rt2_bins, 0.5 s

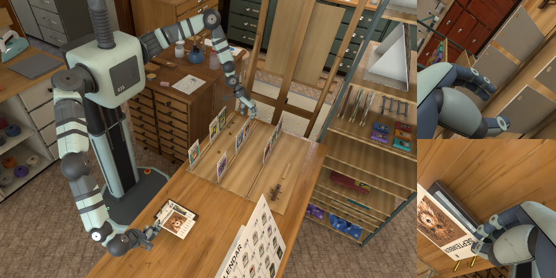R 507 -287 70, -2 99 -10, -2 -10 -99, 0, tips 13 35 104, 21 44 105, 4 45 104, -8 32 49. L 526 405 163, 11 1 -99, -99 -9 -11, 33, tips 13 -16 104, 20 -62 105, 5 -62 105, -9 -34 55. Base. Camera 915 -620 1048, -37 61 -71, 83 55 4

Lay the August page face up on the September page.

0 123 137 131 127 130 126 254 128 128 128 128 128 128 128 128 128 128 128 128 131 128 119 128 131 128 175 128 124 128 128 131 128 128 132 128 128 128 128 128 128 128
